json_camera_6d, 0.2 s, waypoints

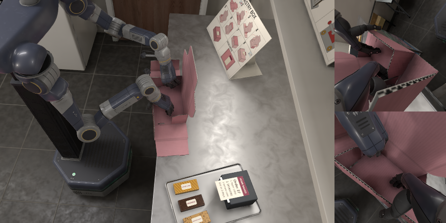R -46 -14 1331, -31 50 81, 94 1 35, 80, tips 16 -1 124, 21 96 125, 3 93 125, -12 95 122, -28 97 106. L 28 -144 1425, 43 33 84, 7 -94 34, 0, tips 16 -38 124, 21 -53 125, 4 -50 124, -13 -48 122, -28 -50 110. Base. Camera 1130, 2 -55 -83
{"right": {"position": [-0.046, -0.014, 1.331], "rotation": [-0.171, -0.865, 0.472, 0.936, 0.007, 0.353], "gripper": 0.080, "thumb": [0.016, -0.001, 0.124], "index": [0.021, 0.096, 0.125], "middle": [0.003, 0.093, 0.125], "ring": [-0.012, 0.095, 0.122], "little": [-0.028, 0.097, 0.106]}, "left": {"position": [0.028, -0.144, 1.425], "rotation": [-0.902, 0.086, 0.422, 0.068, -0.939, 0.337], "gripper": 0.000, "thumb": [0.016, -0.038, 0.124], "index": [0.021, -0.053, 0.125], "middle": [0.004, -0.050, 0.124], "ring": [-0.013, -0.048, 0.122], "little": [-0.028, -0.050, 0.110]}, "base": [0.000, 0.000, 0.000]}

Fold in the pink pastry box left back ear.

{"right": {"position": [-0.047, -0.005, 1.341], "rotation": [-0.160, -0.868, 0.470, 0.921, 0.039, 0.386], "gripper": 0.094, "thumb": [0.016, -0.001, 0.125], "index": [0.021, 0.096, 0.125], "middle": [0.000, 0.118, 0.123], "ring": [-0.013, 0.096, 0.122], "little": [-0.028, 0.097, 0.106]}, "left": {"position": [0.027, -0.141, 1.431], "rotation": [-0.907, 0.076, 0.414, 0.073, -0.940, 0.333], "gripper": 0.000, "thumb": [0.018, -0.054, 0.118], "index": [0.020, -0.045, 0.122], "middle": [0.004, -0.048, 0.123], "ring": [-0.013, -0.049, 0.122], "little": [-0.028, -0.051, 0.109]}, "base": [0.000, 0.000, 0.000]}
